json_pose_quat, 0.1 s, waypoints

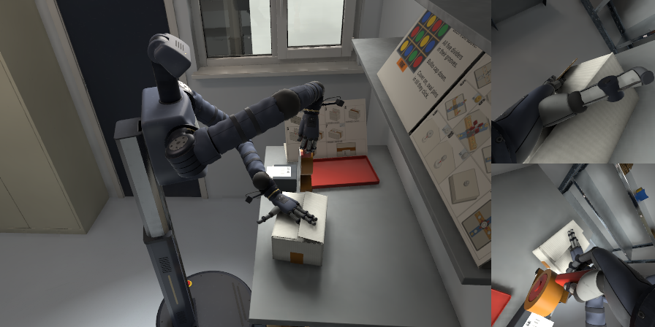R 536 -16 317, -10 27 -96, -30 -92 -23, 16, tips 16 31 124, 25 61 125, 6 62 124, -12 49 114, -16 26 75. L 414 -180 67, 22 -33 -92, -47 79 -40, 96, tips 123 -4 33, 26 -139 102, 4 -162 89, -19 -153 86, -29 -101 104. Base. Camera 86 -1143 1095, 14 81 -57, 97 -22 -8
{"right": {"position": [0.536, -0.016, 0.317], "rotation": [0.128, -0.978, 0.146, 0.070], "gripper": 0.016, "thumb": [0.016, 0.031, 0.124], "index": [0.025, 0.061, 0.125], "middle": [0.006, 0.062, 0.124], "ring": [-0.012, 0.049, 0.114], "little": [-0.016, 0.026, 0.075]}, "left": {"position": [0.414, -0.180, 0.067], "rotation": [0.063, -0.262, 0.943, -0.193], "gripper": 0.096, "thumb": [0.123, -0.004, 0.033], "index": [0.026, -0.139, 0.102], "middle": [0.004, -0.162, 0.089], "ring": [-0.019, -0.153, 0.086], "little": [-0.029, -0.101, 0.104]}, "base": [0.000, 0.000, 0.000]}

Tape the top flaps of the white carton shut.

{"right": {"position": [0.538, -0.017, 0.318], "rotation": [0.133, -0.978, 0.146, 0.072], "gripper": 0.001, "thumb": [0.021, 0.073, 0.101], "index": [0.020, 0.039, 0.115], "middle": [0.005, 0.048, 0.119], "ring": [-0.012, 0.048, 0.113], "little": [-0.013, 0.026, 0.074]}, "left": {"position": [0.414, -0.180, 0.087], "rotation": [0.049, -0.262, 0.948, -0.175], "index": [0.026, -0.142, 0.099], "middle": [0.004, -0.156, 0.098], "ring": [-0.018, -0.147, 0.095], "little": [-0.030, -0.103, 0.104]}}
